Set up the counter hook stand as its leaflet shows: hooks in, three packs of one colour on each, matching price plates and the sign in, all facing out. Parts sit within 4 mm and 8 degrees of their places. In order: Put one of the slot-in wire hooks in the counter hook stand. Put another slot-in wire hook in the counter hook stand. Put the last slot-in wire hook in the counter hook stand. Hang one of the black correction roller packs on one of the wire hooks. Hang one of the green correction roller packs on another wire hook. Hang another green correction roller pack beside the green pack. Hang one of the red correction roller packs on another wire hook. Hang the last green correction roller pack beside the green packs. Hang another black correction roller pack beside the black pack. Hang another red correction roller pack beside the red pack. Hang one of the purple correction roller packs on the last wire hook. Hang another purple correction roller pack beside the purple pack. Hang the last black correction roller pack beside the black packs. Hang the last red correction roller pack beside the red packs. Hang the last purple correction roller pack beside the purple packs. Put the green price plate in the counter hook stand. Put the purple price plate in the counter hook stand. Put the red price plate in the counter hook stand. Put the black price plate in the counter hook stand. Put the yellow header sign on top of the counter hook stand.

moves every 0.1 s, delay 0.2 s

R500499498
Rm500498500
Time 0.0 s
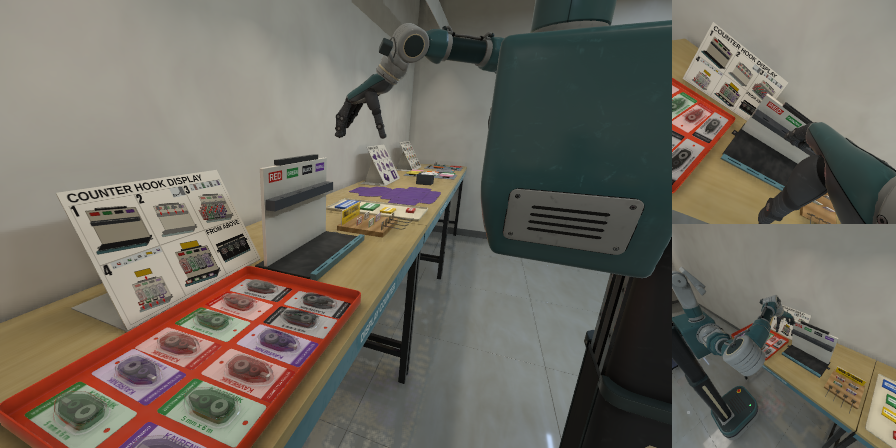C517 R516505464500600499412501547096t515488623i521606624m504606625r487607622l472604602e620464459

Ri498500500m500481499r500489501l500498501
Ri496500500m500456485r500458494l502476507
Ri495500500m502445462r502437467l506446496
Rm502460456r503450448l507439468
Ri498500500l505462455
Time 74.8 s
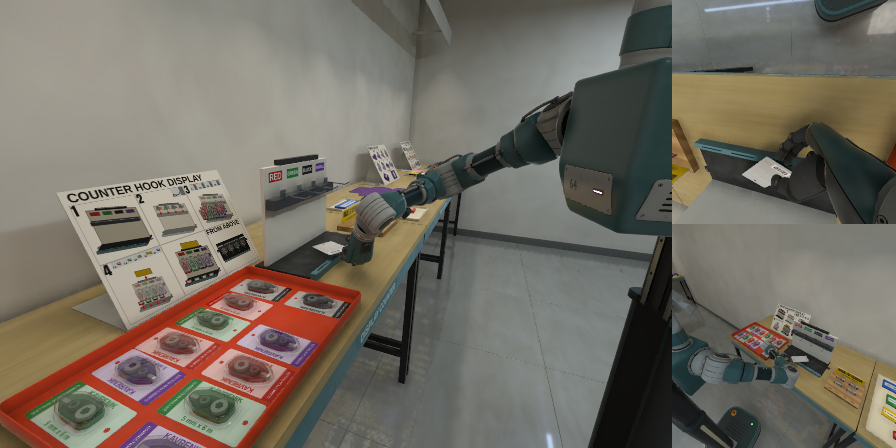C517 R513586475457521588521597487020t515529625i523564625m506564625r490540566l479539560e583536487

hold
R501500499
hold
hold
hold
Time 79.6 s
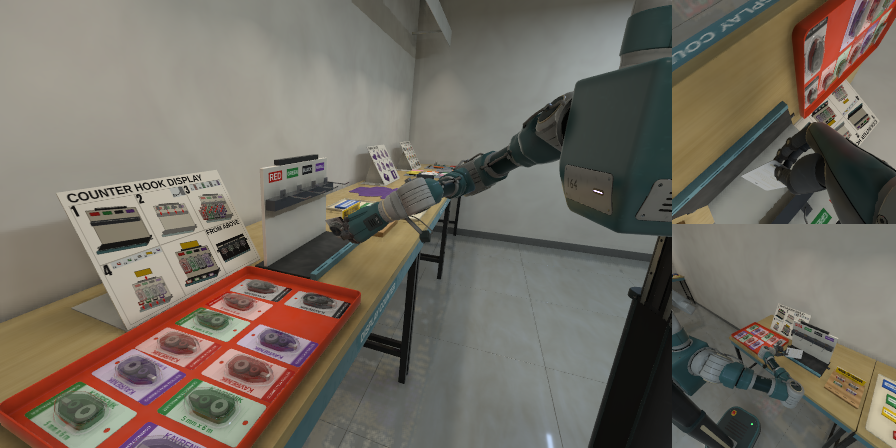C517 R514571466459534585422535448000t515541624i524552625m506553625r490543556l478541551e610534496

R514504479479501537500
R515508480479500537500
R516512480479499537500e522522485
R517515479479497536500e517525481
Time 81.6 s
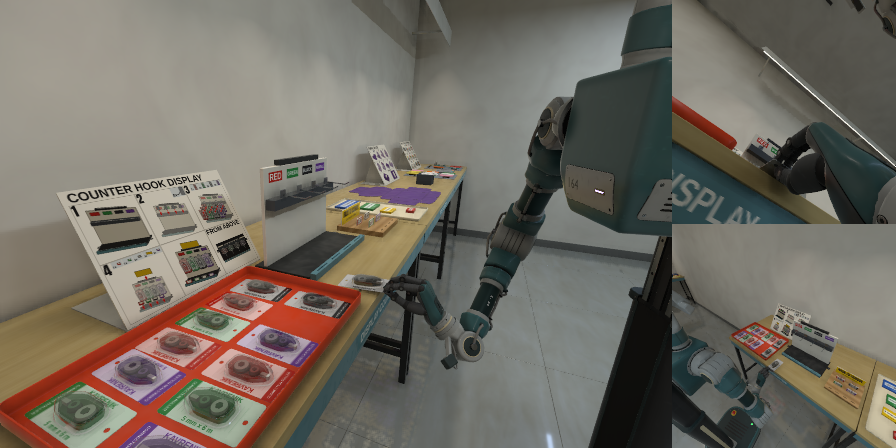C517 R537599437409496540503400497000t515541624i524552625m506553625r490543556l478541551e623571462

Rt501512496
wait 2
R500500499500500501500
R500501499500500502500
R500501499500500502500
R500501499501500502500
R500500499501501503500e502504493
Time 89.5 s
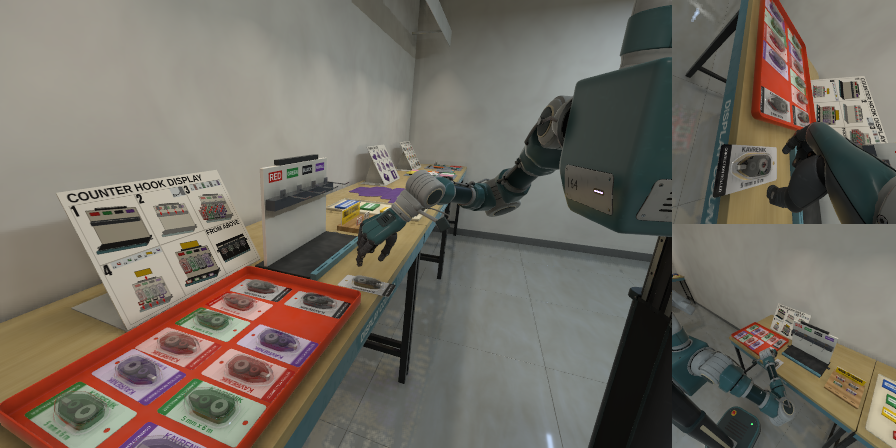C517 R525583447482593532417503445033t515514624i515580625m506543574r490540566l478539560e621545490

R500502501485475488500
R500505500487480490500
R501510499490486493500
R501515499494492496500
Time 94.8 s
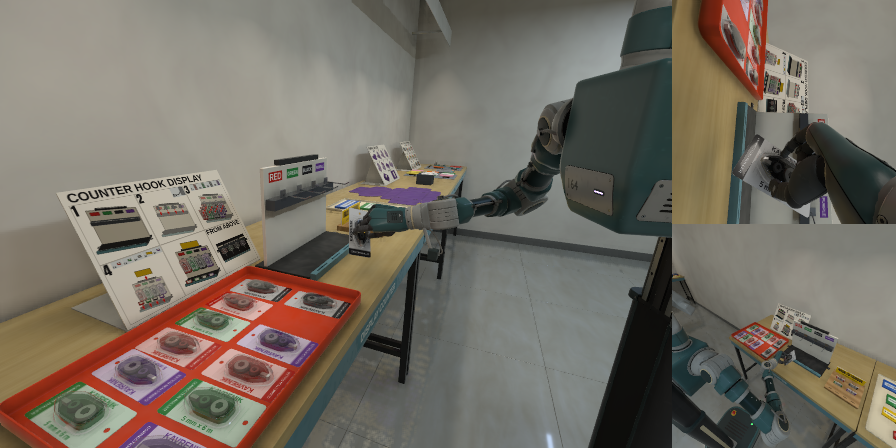C517 R522572474444546569417464457022t515522624i515572625m506545562r490543556l478542551e643545486

R499494530518488507500e518505486
R499495528518488504500e507490503
R498494527520487502500e495467525
R496492528522486501500e483445542
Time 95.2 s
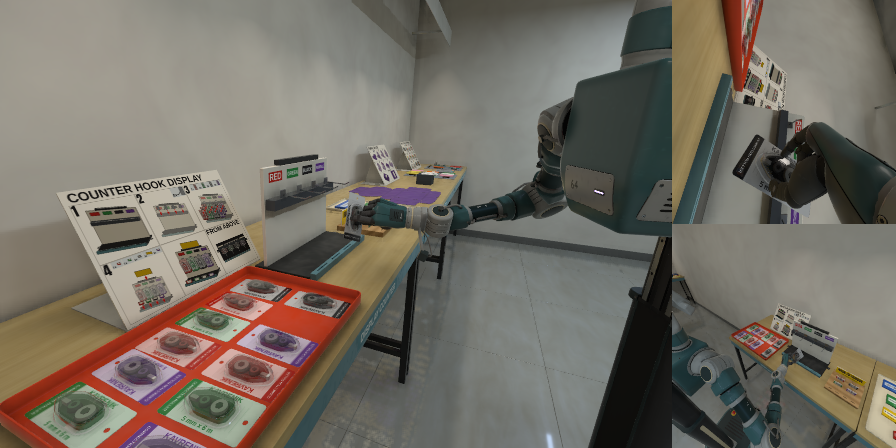C517 R520568487427520565432465435022t515522624i515572625m506545562r490543556l478542551e651545483

R494490529524484501500
R492490530524483502500
R490491528520485501500
R489493523514490500500
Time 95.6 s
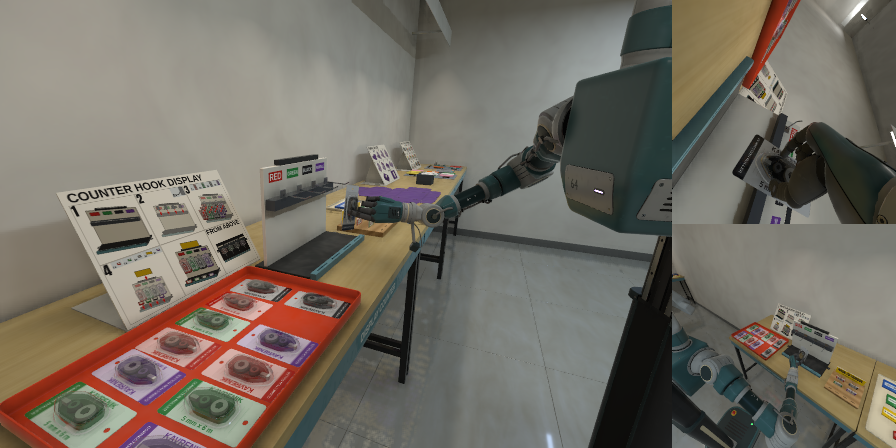C517 R517564500414499551449489414022t515522624i515572625m506545562r490543556l478542551e641522498

R488495515508495500500
R490498508
R494499502
hold
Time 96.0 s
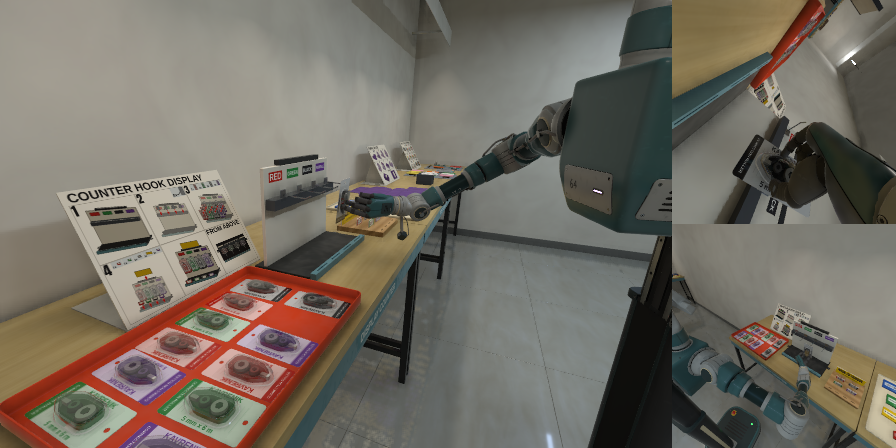C517 R512562507409492542458500409022t515522624i515572625m506545562r490543556l478542551e635517501

hold
R501499499
hold
hold
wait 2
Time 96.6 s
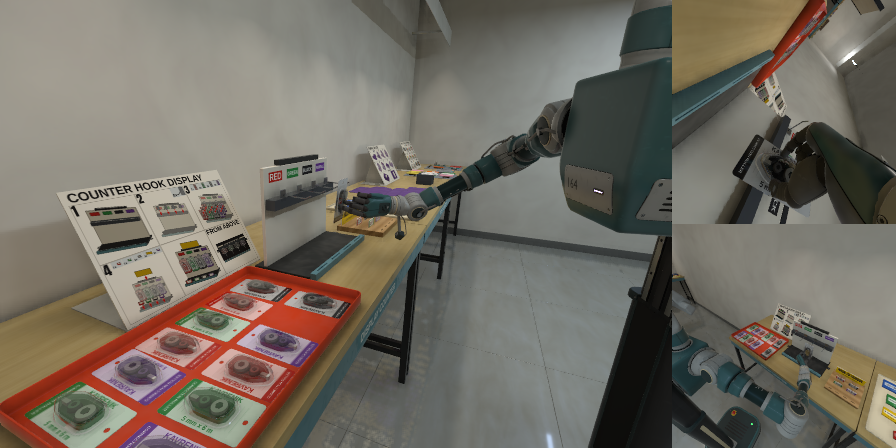C517 R511562507410492542458500409022t515522624i515572625m506545562r490543556l478542551e634519501

hold
R502498498
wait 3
R498503501
R494507503500499499500
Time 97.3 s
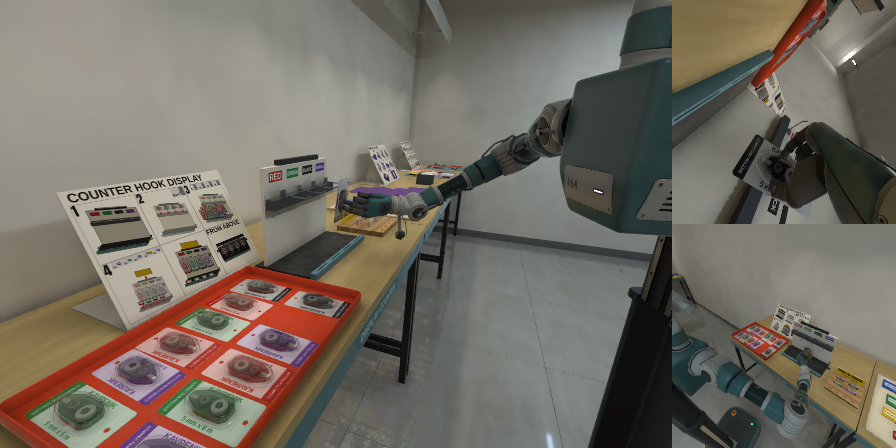C517 R511562507410492542458500409022t515522624i515572625m506545562r490543556l478542551e634519501

R493507503
R494505502499500499500
R495503502
R495502501
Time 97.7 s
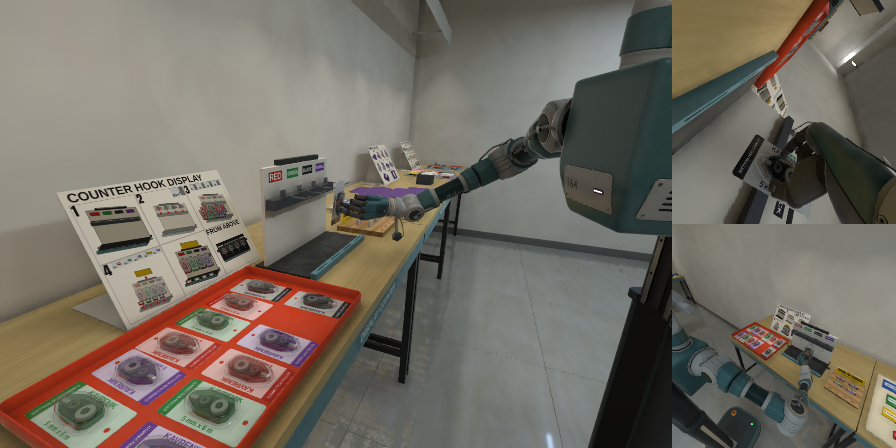C517 R508565509409494541459500409022t515522624i515572625m506545562r490543556l478542551e632523500

hold
hold
R501499499
hold
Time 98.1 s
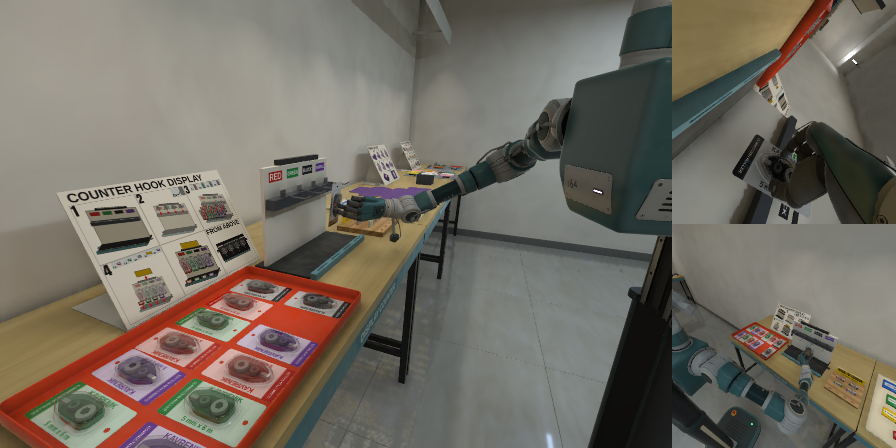C517 R507566509409494542458500409022t515522624i515572625m506545562r490543556l478542551e631524500

R500499499
R497501501
R493504503
R489503505
R485501506
R481498509
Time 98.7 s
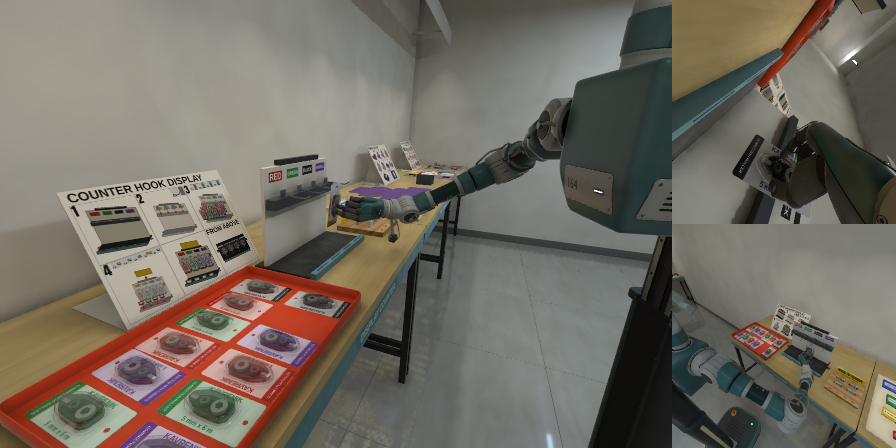C517 R505567511409494542458500409022t515522624i515572625m506545562r490543556l478542551e628527499

R478498510e475505501
R477497511e474502501
R479497509e475501501
R486500506e481502500
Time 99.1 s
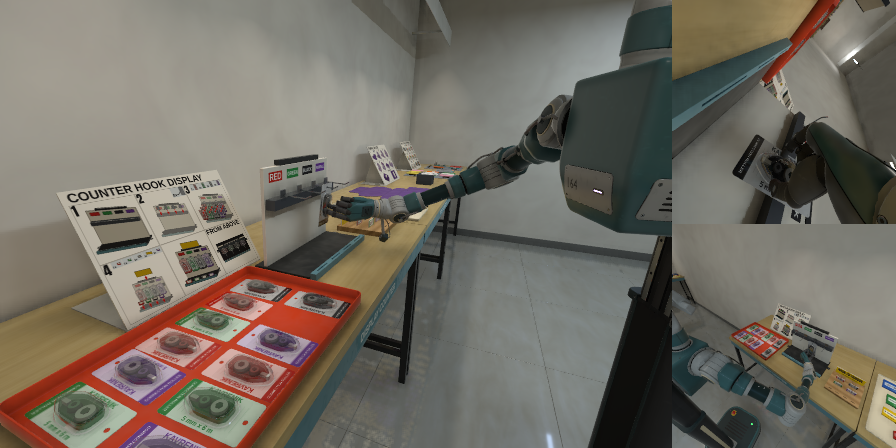C517 R496567515409494541458500409022t515522624i515572625m506545562r490543556l478542551e619530499

R492502503e487502499
hold
R500500499
hold
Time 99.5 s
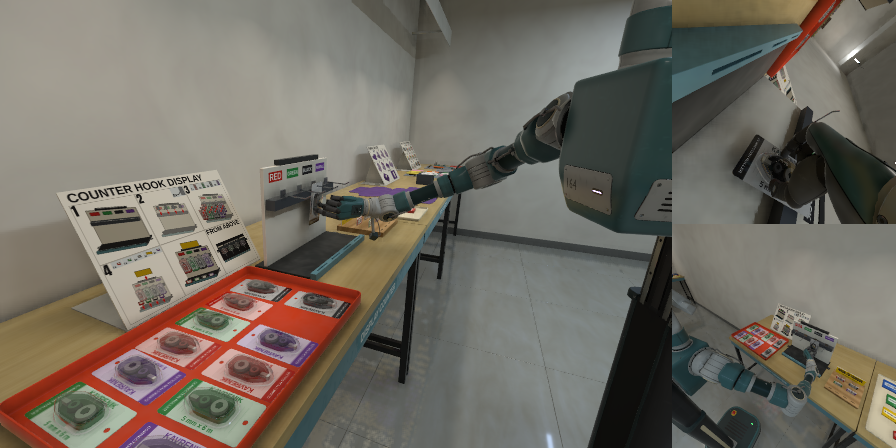C517 R490568517409494541458500409022t515522624i515572625m506545562r490543556l478542551e614530499

R501499499
Rt502515497i502485497
Rt501505499i501495499
Rt500499500i500501500
Rt500499500i500501500
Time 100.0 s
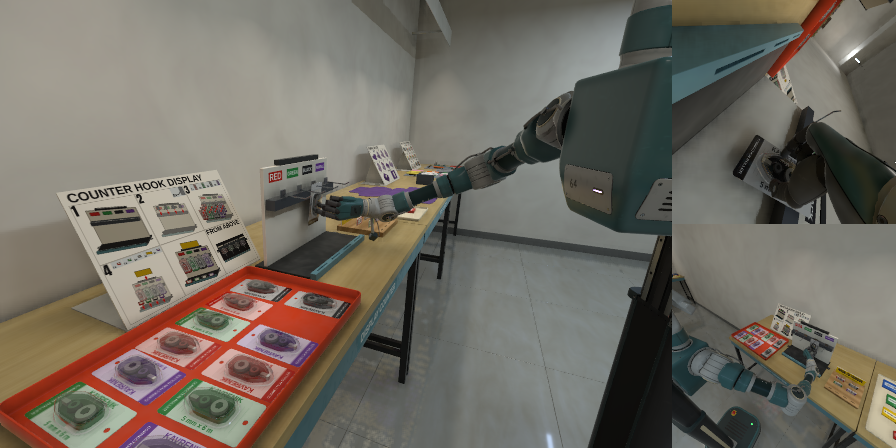C517 R490568517409494542458500409023t515521624i516573625m506545562r490543556l478542551e614530499

Rt500498500i500502500
Rt500498500i500502500
Rt500496500i500504500
Rt500496500i500502500m500499503r500499502l500499501
Rm500499506r500499504l500500503
Rt500499500l500499504
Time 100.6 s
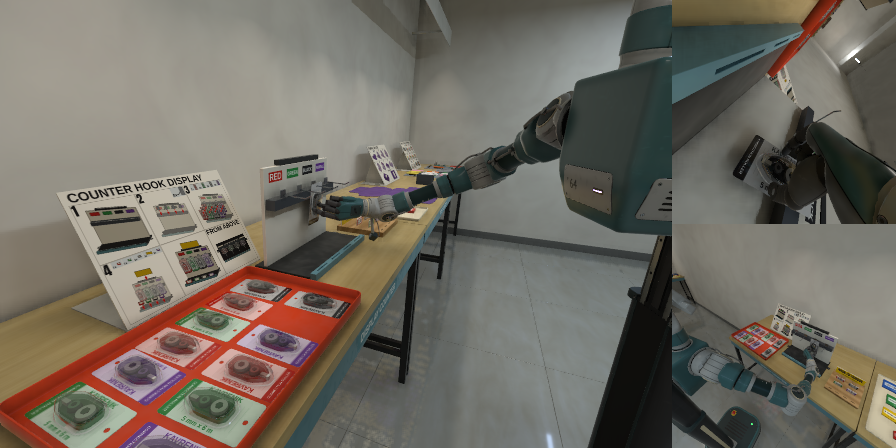C517 R490568517409494542458500409030t515516624i515578625m506545563r490542557l478542551e614530499

Rm500500506r500499506
Rm500500506l501497504
Rm500499505r500499505l501498503
Rr500500502l501499503
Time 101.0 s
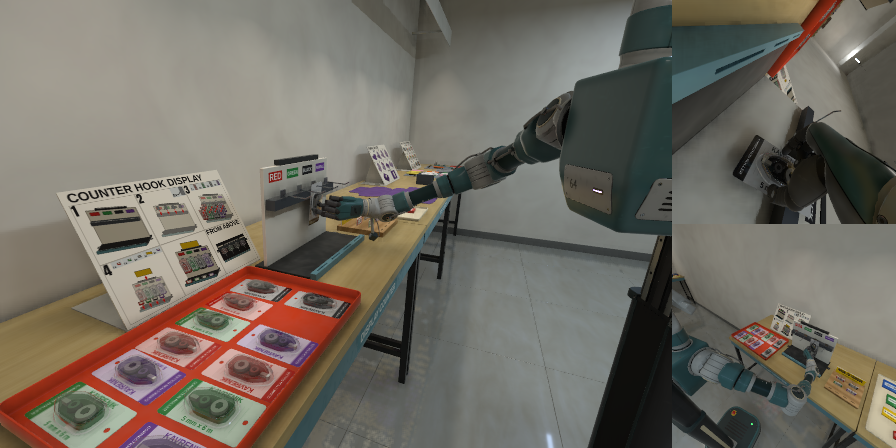C517 R490568517409494542458500409031t515515624i515578625m506544571r490541563l478540556e614530499

Rm500500501r500500502
R503499498
R511499493l500500501
R522500488e517487505
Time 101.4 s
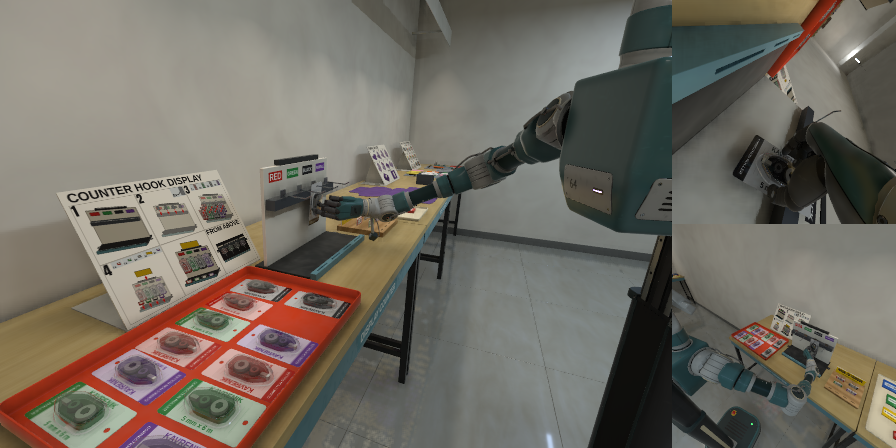C517 R490568517409494542458500409030t515515624i515578625m506544574r490541566l479539559e614530499

R536500481e527478507
R544500476500501500500t500498500i499502500e531473507
R545502472498505500500
R540504470495510500500t500499500i500502500
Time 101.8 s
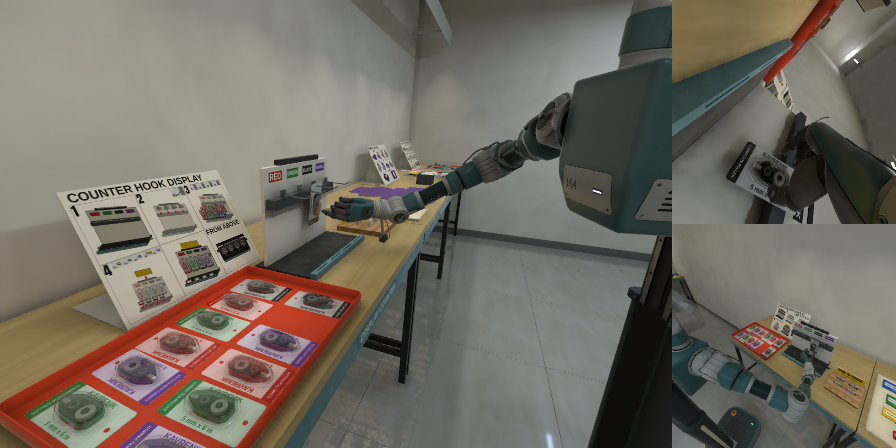C517 R503568511409494542458500409031t515515624i515578625m506544574r490541566l479539560e624522501

R528505470492517500500
R517505472490522499500
R510507474488526498500
R509508475486529498500e503530491
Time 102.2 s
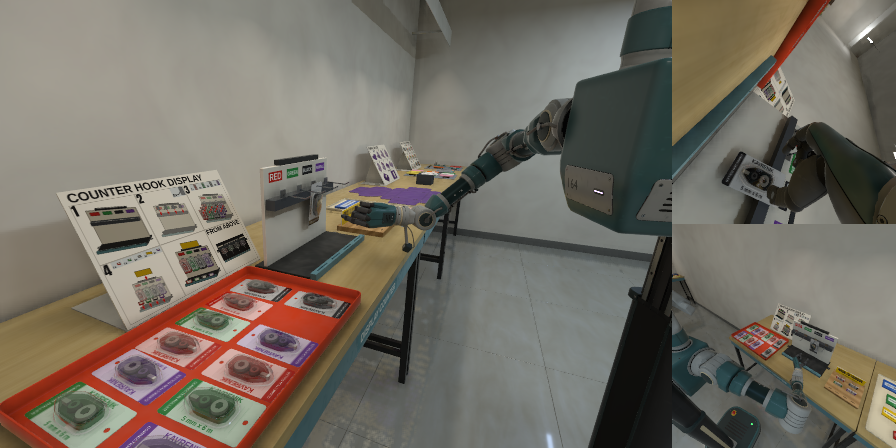C517 R516570500420501560440492421033t515514624i515580625m506544574r490541566l479539560e631516502

R509509472484531495500
R508508469482532490500
R508507468480529483500
R508505469479523476500
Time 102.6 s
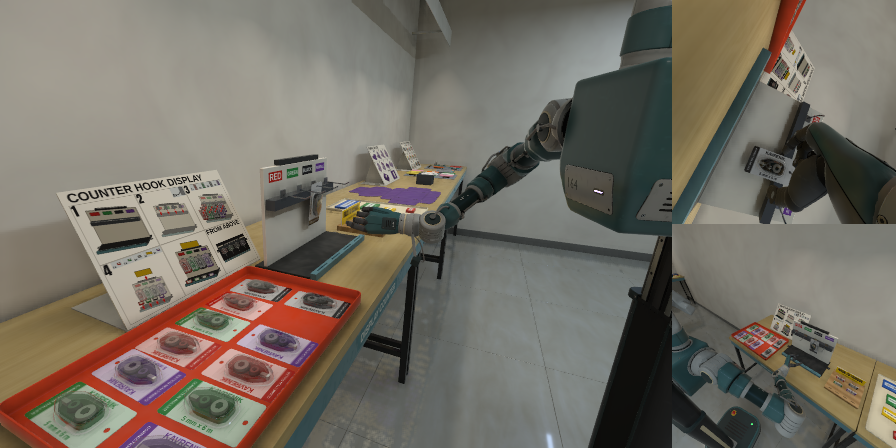C517 R521574490453522585412484455033t515514624i515580625m506544574r490541566l479539560e631532497

R507503471478514471500
R506501472476506469500
R507501472473498471500
R507502471470491476500
